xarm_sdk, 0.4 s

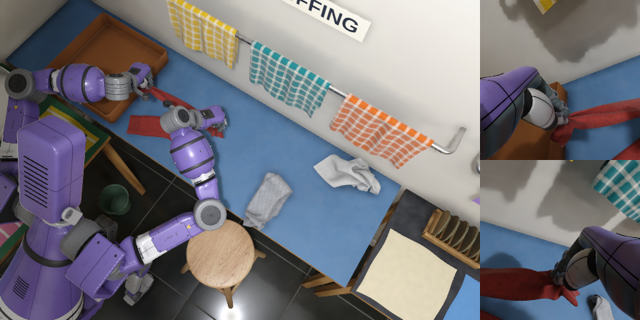R 649 -164 939, 12 -6 -99, 90 -42 13, 0, tips 13 42 124, 21 47 125, 5 49 126, -13 47 122. L 638 120 939, 12 5 -99, -93 -35 -13, 0, tips 15 -40 125, 22 -50 126, 8 -50 125, -12 -47 121. Base. Camera 210 -554 2126, 30 19 -93, 57 -82 1
right.set_servo_cartesian([648.8, -164.1, 939.2, 172.5, 0.2, 64.9])
right.set_gripper_position(0)
right.move_thumb(13.3, 41.6, 123.9)
right.move_index(21.0, 47.2, 124.6)
right.move_middle(5.1, 49.4, 126.3)
right.move_ring(-12.8, 46.7, 122.0)
left.set_servo_cartesian([637.9, 120.2, 939.5, -172.5, 0.2, -69.6])
left.set_gripper_position(0)
left.move_thumb(15.2, -40.0, 124.8)
left.move_index(22.3, -49.9, 125.6)
left.move_middle(7.7, -49.9, 124.9)
left.move_ring(-12.3, -46.9, 121.2)
base.move(0.0, 0.0, 0.0)

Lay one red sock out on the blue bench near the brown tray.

right.set_servo_cartesian([648.1, -168.4, 907.9, 173.9, -0.1, 65.3])
right.move_thumb(19.9, 77.6, 104.2)
right.move_index(18.3, 25.2, 112.9)
right.move_middle(4.9, 36.0, 118.7)
left.set_servo_cartesian([638.5, 122.7, 908.1, -173.6, -0.2, -69.6])
left.move_thumb(20.3, -78.5, 103.5)
left.move_index(18.7, -27.0, 113.8)
left.move_middle(5.1, -39.3, 119.1)
left.move_ring(-12.3, -46.7, 121.1)
base.move(-0.2, -0.2, 0.0)
